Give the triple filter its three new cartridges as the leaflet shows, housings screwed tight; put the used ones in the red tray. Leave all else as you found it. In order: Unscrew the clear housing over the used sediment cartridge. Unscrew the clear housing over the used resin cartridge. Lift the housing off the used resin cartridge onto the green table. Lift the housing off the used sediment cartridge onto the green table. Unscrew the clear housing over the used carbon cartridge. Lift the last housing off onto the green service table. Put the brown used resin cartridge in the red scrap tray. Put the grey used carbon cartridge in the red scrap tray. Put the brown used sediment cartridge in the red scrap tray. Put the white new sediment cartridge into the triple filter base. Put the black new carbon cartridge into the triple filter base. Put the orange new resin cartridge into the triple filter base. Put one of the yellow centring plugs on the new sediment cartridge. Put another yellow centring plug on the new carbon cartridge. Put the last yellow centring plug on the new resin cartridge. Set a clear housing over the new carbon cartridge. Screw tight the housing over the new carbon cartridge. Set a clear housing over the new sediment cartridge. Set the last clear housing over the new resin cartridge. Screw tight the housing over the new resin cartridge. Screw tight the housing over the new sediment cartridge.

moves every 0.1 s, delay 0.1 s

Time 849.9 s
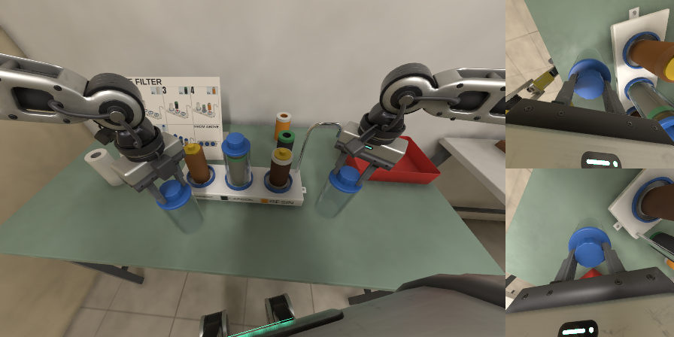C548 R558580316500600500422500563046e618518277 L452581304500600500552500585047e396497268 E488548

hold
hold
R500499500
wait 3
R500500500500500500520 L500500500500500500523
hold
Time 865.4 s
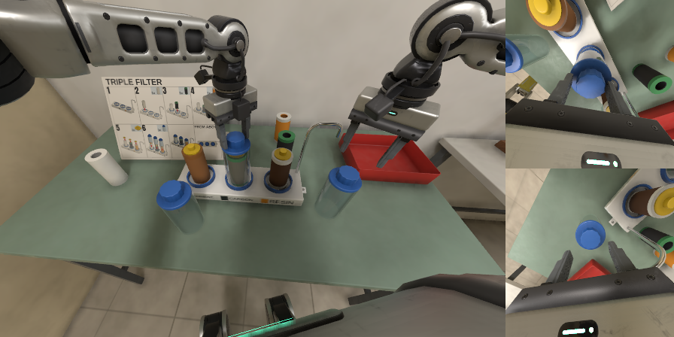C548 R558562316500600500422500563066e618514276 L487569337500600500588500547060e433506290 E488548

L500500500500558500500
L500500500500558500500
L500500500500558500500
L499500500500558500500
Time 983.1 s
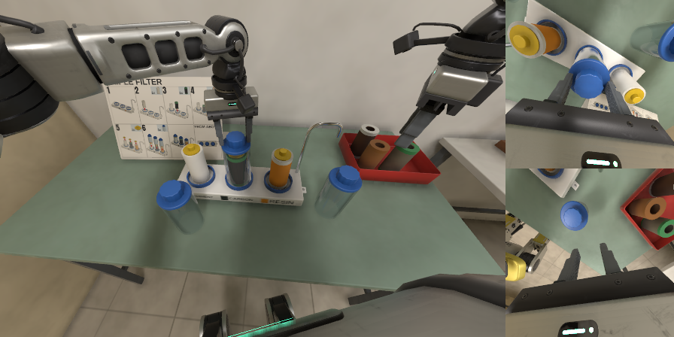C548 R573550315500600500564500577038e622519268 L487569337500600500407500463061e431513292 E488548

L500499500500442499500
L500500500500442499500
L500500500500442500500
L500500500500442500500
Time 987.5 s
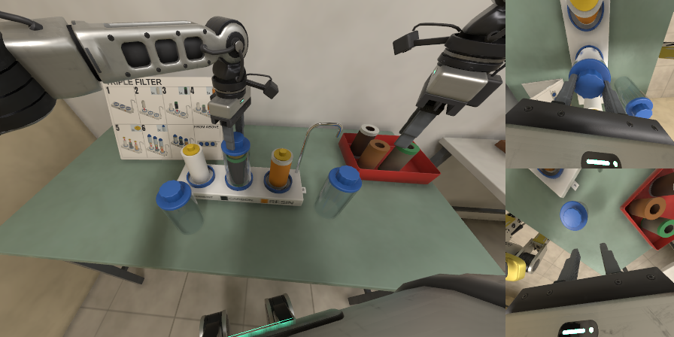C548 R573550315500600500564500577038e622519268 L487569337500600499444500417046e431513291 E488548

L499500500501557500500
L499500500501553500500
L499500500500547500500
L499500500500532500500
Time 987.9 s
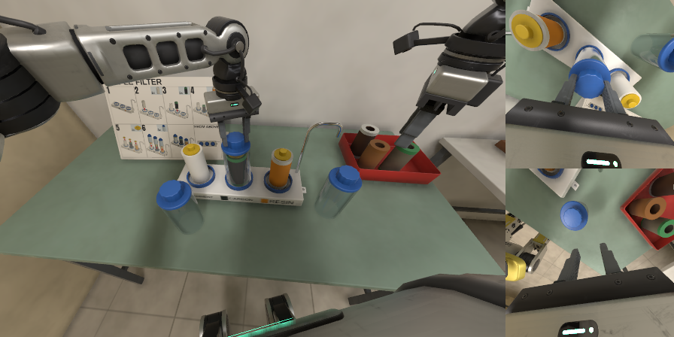C548 R573550315500600500564500577038e622519268 L487569337500600500401500486046e431514292 E488548

L499500500500517500500
L499500500500507500500
hold
hold
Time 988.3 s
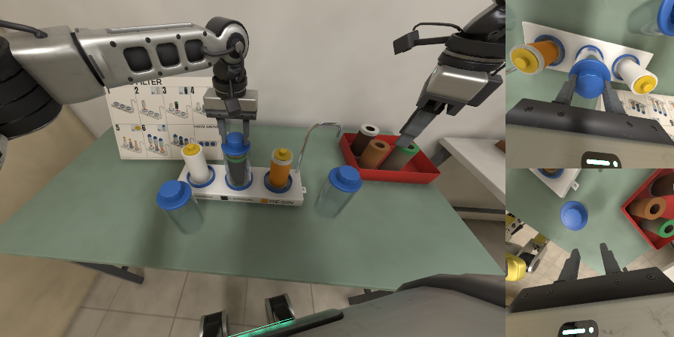C548 R573550315500600500564500577038e622519268 L487570337500600500400500510046e431515292 E488548

L499500500500495500514
L499500500500488500500
L500500500500474499500
L501500500500460499500
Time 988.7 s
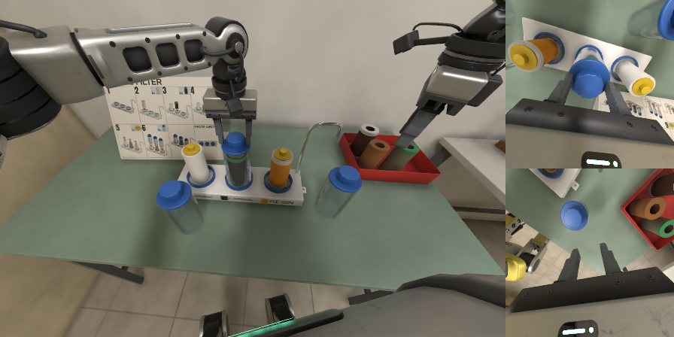C548 R573550315500600500564500577038e622519268 L487570337500600500400500496060e431514292 E488548

L501500500500449500500
L500500500500444500500
L500500500500443500500
L500499500500442500500e502492499
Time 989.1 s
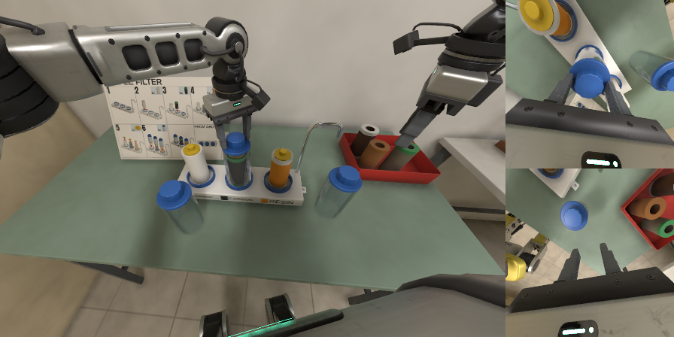C548 R573550315500600500564500577038e622519268 L487570337500600500431500427060e431513292 E488548

L500499500500442500500
L500500500500442500500
L500500500500442500500
L500500500500442500500
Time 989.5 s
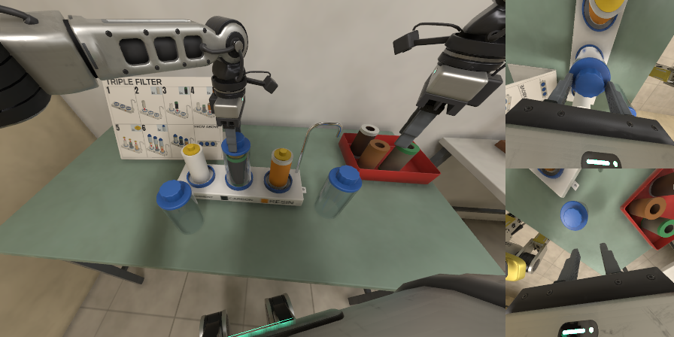C548 R573550315500600500564500577038e622519268 L487569337500600500513500401060e432510291 E488548

L500500500500442500500
L500500500500442500500
L500500500500442500500e502491498
L500500500500442500500
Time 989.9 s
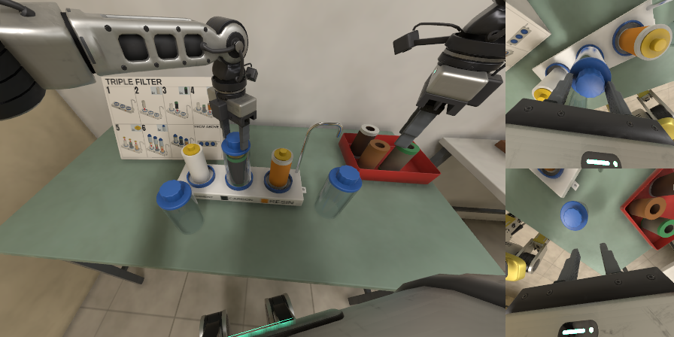C548 R573550315500600500564500577038e622519268 L487569337500600500585500447060e432507290 E488548

L500500500500442500500
L500500500500442500500
L500500500500442500500
L500500500500442500500
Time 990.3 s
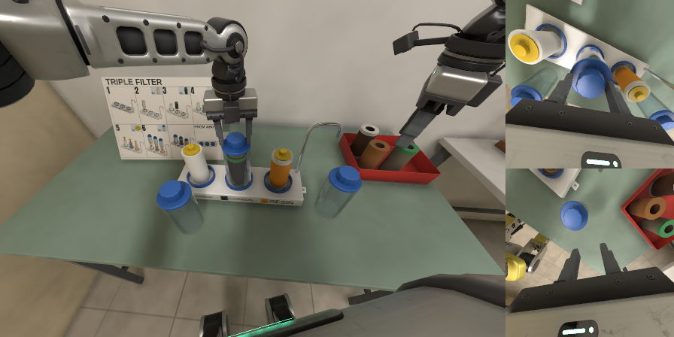C548 R573550315500600500564500577038e622519268 L487570337500600500595500532060e433504290 E488548

L500500500500442500500
L501499500500443500500
L500500500500447500500e506489497
L500500500500453500500
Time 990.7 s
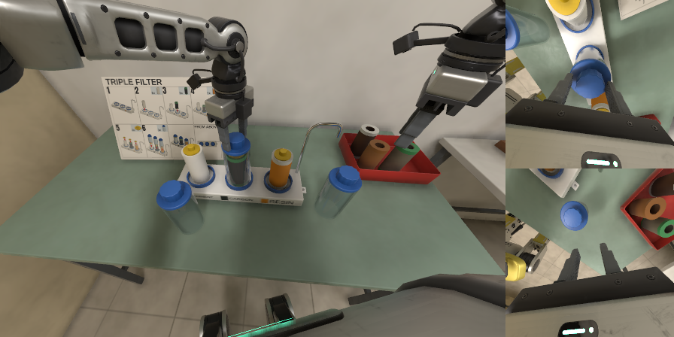C548 R573550315500600500564500577038e622519268 L487570337500600500537500593060e435500289 E488548

L500500500500468500500
L500500500500483500500
L500500500499493500500
hold
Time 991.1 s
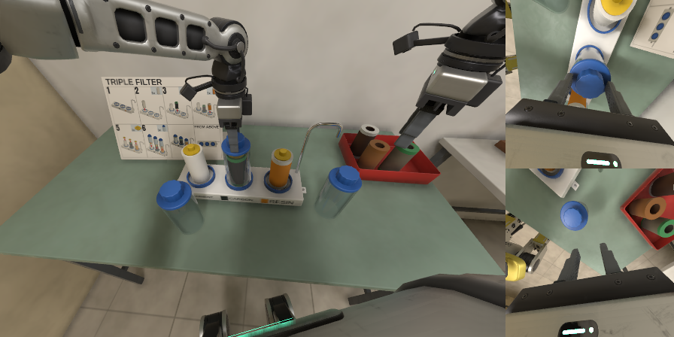C548 R573550315500600500564500577038e622519268 L487570337500600500496500600060e436499288 E488548

hold
hold
L500500500500505500460
L500500500500511500460
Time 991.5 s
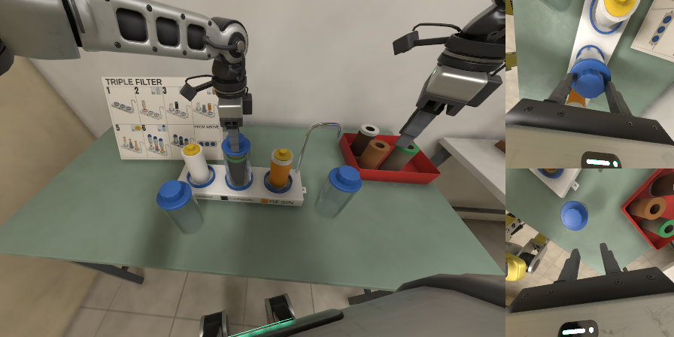C548 R573550315500600500564500577038e622519268 L487570337500600500496500600058e436499288 E488548

L500500499500526500460
L500500499500541500490
L500500499500551500490
L500500499500556500490
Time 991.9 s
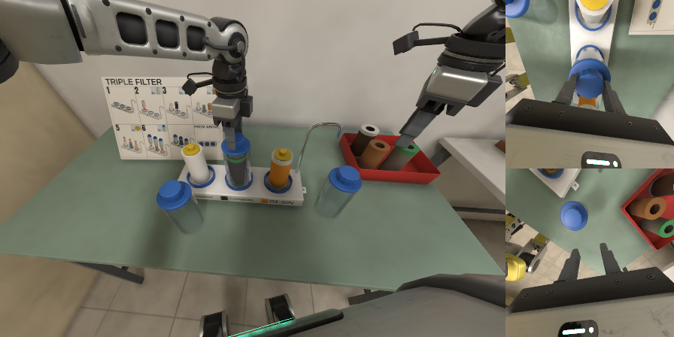C548 R573550315500600500564500577038e622519268 L487570337500600500542500591046e435502289 E488548

L500500499500558500500
L500500499500558500500
L499500499500558500500
L499500499500558500500
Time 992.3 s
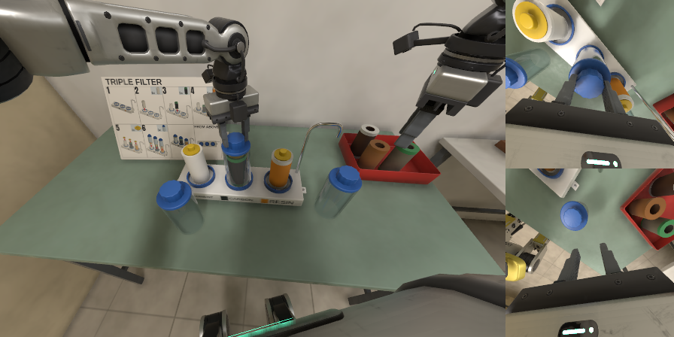C548 R573550315500600500564500577038e622519268 L487570337500600500596500527046e433506290 E488548

L499500499500558500500
L499500499500558500500
L499500499500558500500
L499500499500559500500
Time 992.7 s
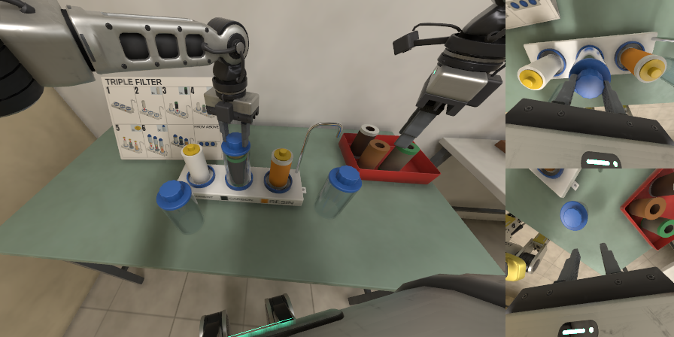C548 R573550315500600500564500577038e622519268 L487570337500600500582500443046e432509291 E488548

L499500499500559500500e499503501
L499500499500558500500
L499500499500558500500
L499500499500558500500
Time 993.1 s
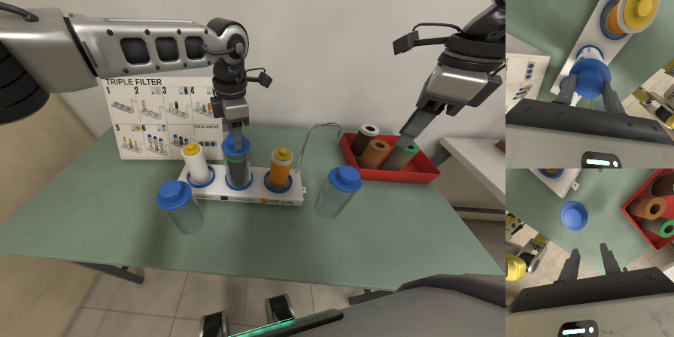C548 R573550315500600500564500577038e622519268 L487570337500600500508500400046e431511291 E488548

L499500499500558500500
L499500500500558500500
L499500500500555500500
L499500500500550500500
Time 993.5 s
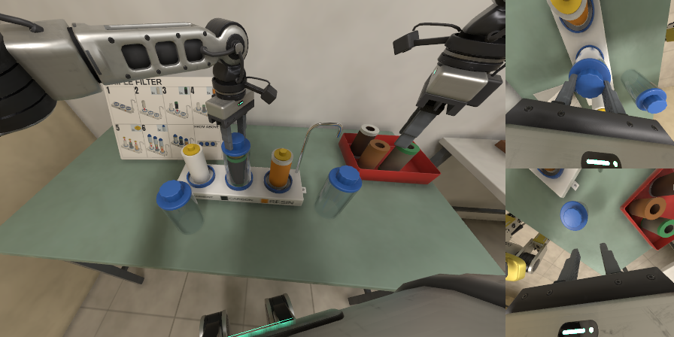C548 R573550315500600500564500577038e622519268 L487570337500600500428500430046e431514292 E488548

L499500500500544500500
L499500500500538500500
L499500500500533500500
L499500499500531501490
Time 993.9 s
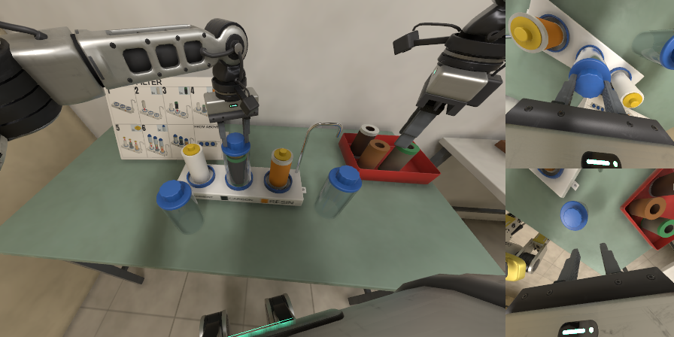C548 R573550315500600500564500577038e622519268 L487570338501600500402501482047e431515292 E488548

L499500498500523501490
L499500498499514501490
hold
hold
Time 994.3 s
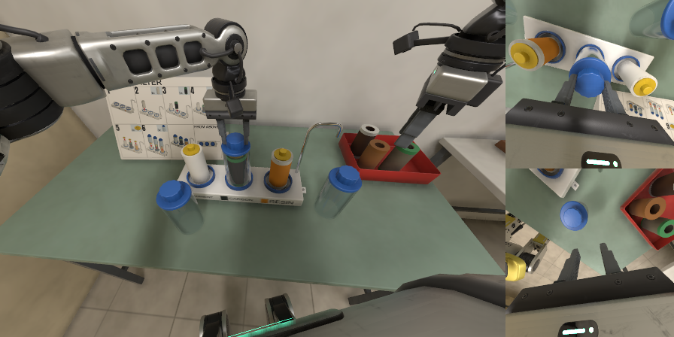C548 R573550315500600500564500577038e622519268 L487570338501600500400501505047e431516292 E488548

hold
hold
L500500500500500500500
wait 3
R496504500500498500532 L499500500500500500524
R490511500500496500500 L499499499500501500500
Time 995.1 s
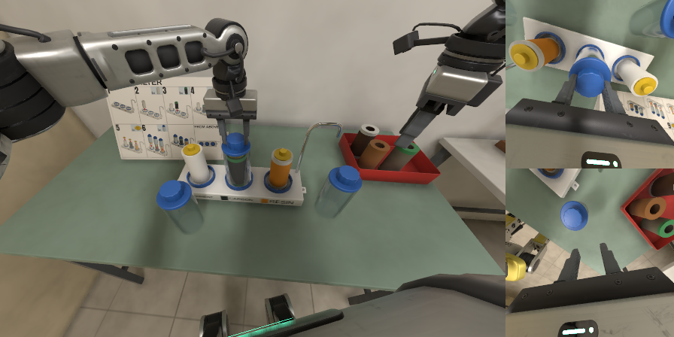C548 R572550315500600500563500577056e622519269 L487570338500600500400500505055e431516292 E488548

R479524501500493500500 L500494499500504500500
R469535501500489500500 L500485498500504500500
R470538501500489500500 L498470497500501500500
R477534500500492500500 L494459494500497500500
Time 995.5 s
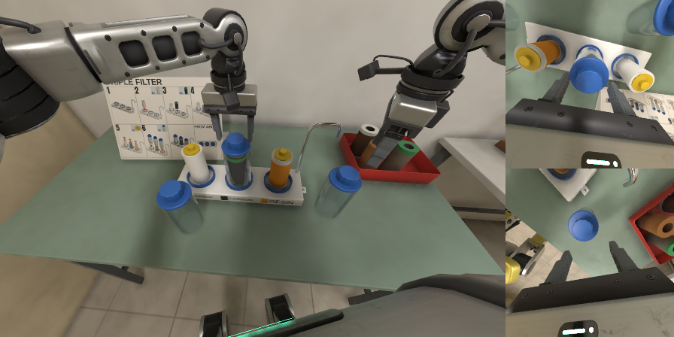C548 R561564316501600500552500585070e620517274 L487563337500600500400500509070e431512291 E488548

R488522500 L482470483500489500500
R496511500 L469491471500481500500
R498504500500499501500 L459508463500476500500
L454517458499473500500
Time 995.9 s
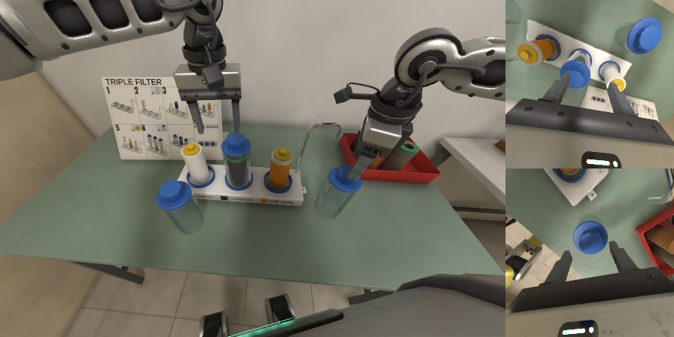C548 R558570316500600499549500587070e618517277 L475556326500600501401500484070e415508285 E488548

L453521456499471500500
L454522457499472500500e450506466
L462522464499477500500
L473521473499483500500
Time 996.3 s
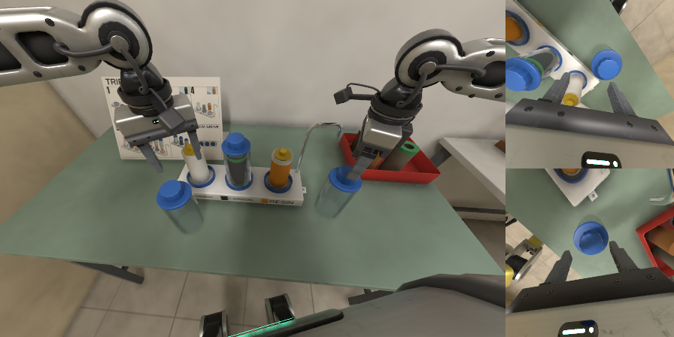C548 R558570316500600499549501587070e619517277 L456565308500600501415501447070e393511272 E488548

L485517485499490500500
L494510495
hold
hold
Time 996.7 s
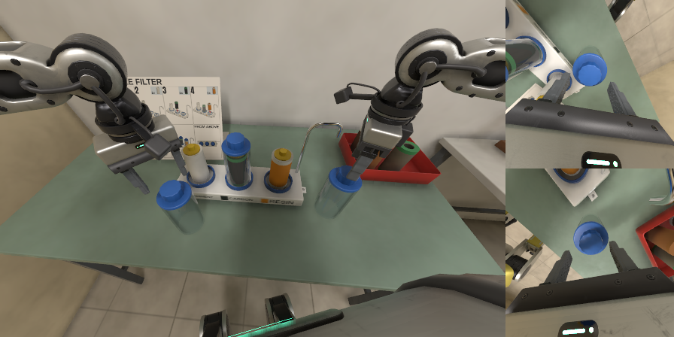C548 R558570316500600500549501587070e618517276 L452570304500600501420501440070e389513268 E488548

hold
R500502500 L500503499
R500505500 L500506499
R500512500 L500512500
R500518500 L499517500
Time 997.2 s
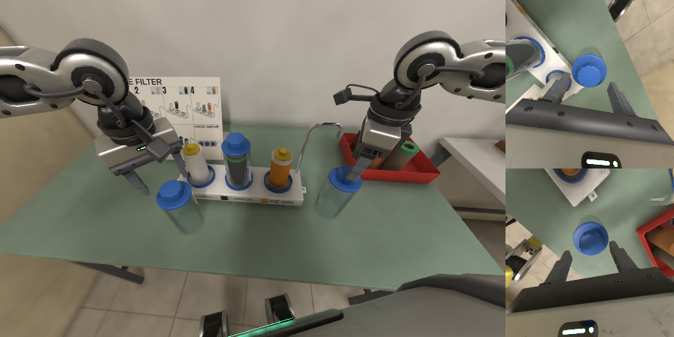C548 R558572316500600500549500587070e618517277 L452572304500600500420500440070e389515268 E488548

R500519500 L500519500
R500517500e499499501 L500517500
R500511500e500498500 L500511500
R500505500 L500505499
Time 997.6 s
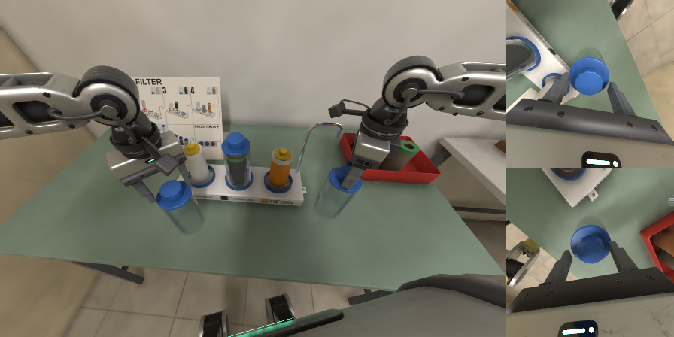C548 R558579316500600499549501587070e618518277 L452579304500600500420500440070e389518269 E488548

hold
L500501500
hold
hold
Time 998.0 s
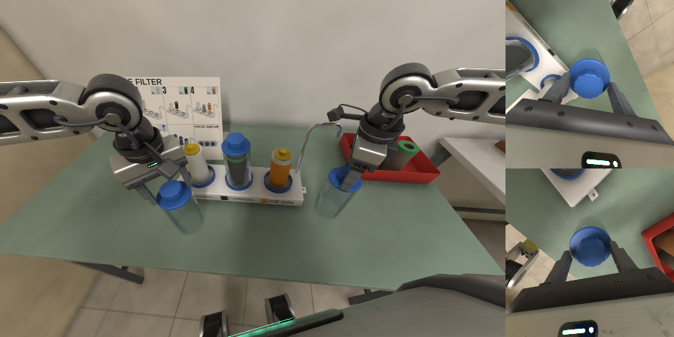C548 R558580316500600500549501587070e618518277 L452580304500600500420500440070e389518269 E488548

R500500500500500500460 L500499500500500500460
R500500500500500500460 L500499500500500500460
R500500500500500500460 L500500500500500500460
R500500500501500500490 L500500500500500500490
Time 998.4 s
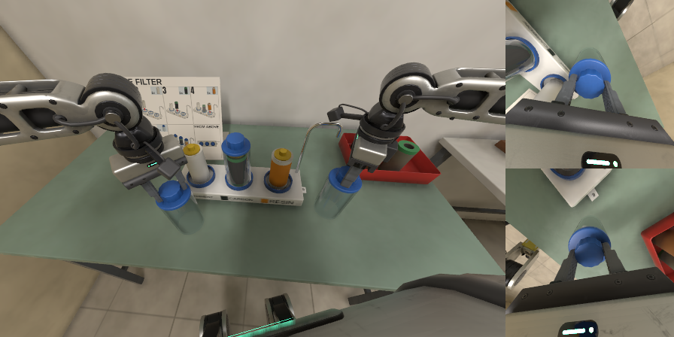C548 R558580316500600499549501587046e618518277 L452580304500600500420500440047e389518269 E488548

R500499500501500500490 L500499500500500500490
R500494501500500500490 L500494500500500500490
R500486500 L500484500
R500468500 L500465500
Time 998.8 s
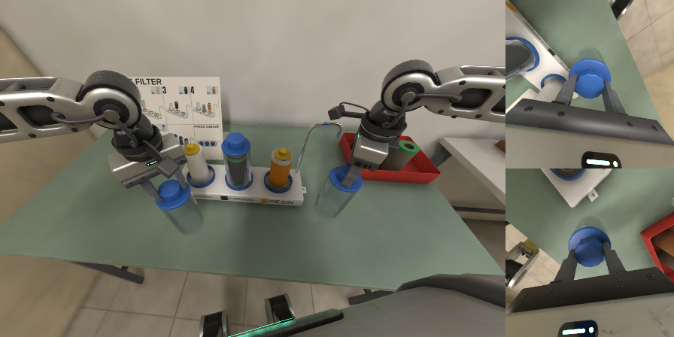C548 R558577316500600500549501587046e619518277 L451577304500600500420500440047e389517268 E488548

R500450500 L500447500e502473495
R500439500 L500436500e505468495
R500436500 L500433500500499500500e507470496
R500436500 L500436501500497500500e508472496
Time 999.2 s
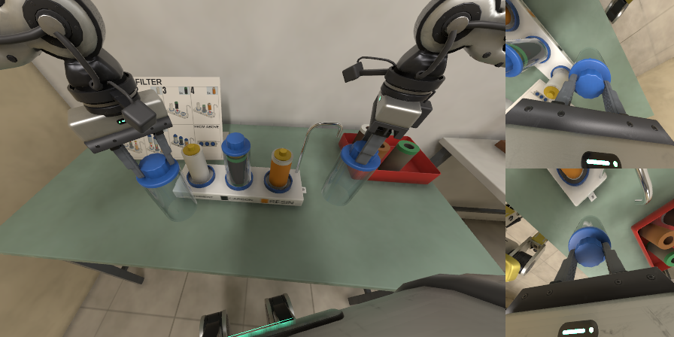C548 R558553316499600500549501587046e617511277 L451551304500600500420500440047e390505266 E488548

R499436500 L500443502500494500500e510474497
R499438500500498499500 L501460505500482500500e510479499
R497443502500494499500 L501477509500469500500e509485500
R490459505501484500500 L501489512500461500500e509488501
